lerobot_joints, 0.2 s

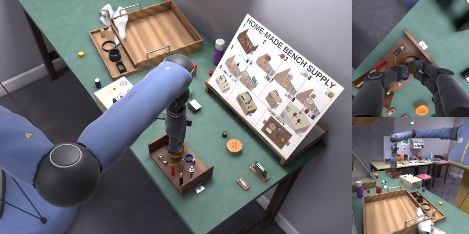R joints 91 47 -104 100 -77 -2 75, 757 -322 76, -1 0 -100, 39 92 0, 13, tips 0 -18 176, 15 16 178, -15 18 178. Torso joints 737. Base. Camera 608 -994 1159, 13 58 -80, 98 -22 0
{"j1.pos": 90.5, "j2.pos": 47.5, "j3.pos": -103.9, "j4.pos": 99.8, "j5.pos": -77.1, "j6.pos": -2.0, "j7.pos": 75.3, "grip.pos": 8, "thumb_x.pos": 0.0, "thumb_y.pos": -18.3, "thumb_z.pos": 176.5, "index_x.pos": 15.2, "index_y.pos": 15.9, "index_z.pos": 178.0, "middle_x.pos": -15.2, "middle_y.pos": 18.1, "middle_z.pos": 177.8, "t1.pos": 737.4, "forward.pos": 0.0, "left.pos": 0.0, "turn_left.pos": 0.0}

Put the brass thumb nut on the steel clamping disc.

{"j1.pos": 89.7, "j2.pos": 47.8, "j3.pos": -102.2, "j4.pos": 99.8, "j5.pos": -78.0, "j6.pos": -2.2, "j7.pos": 101.0, "grip.pos": 0, "thumb_x.pos": 0.0, "thumb_y.pos": -14.1, "thumb_z.pos": 175.0, "index_x.pos": 15.2, "index_y.pos": 13.5, "index_z.pos": 177.2, "middle_x.pos": -15.2, "middle_y.pos": 14.2, "middle_z.pos": 177.1, "t1.pos": 733.1, "forward.pos": 0.1, "left.pos": 0.0, "turn_left.pos": 0.0}
